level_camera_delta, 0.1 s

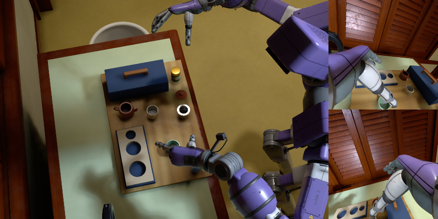R 1 1309 1000, -36 64 -68, -93 -23 28, 96, tips 15 -12 123, 21 106 124, 4 106 125, -13 107 122. L 10 1447 686, -25 62 75, 96 9 25, 71, tips 15 12 123, 15 -104 124, 6 -44 75, -10 -40 66. Base. Camera 2438, -1 87 48, 100 2 0

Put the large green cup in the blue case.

R500500500 L506513502503498490500t500500500i501498500m500500500r500500500
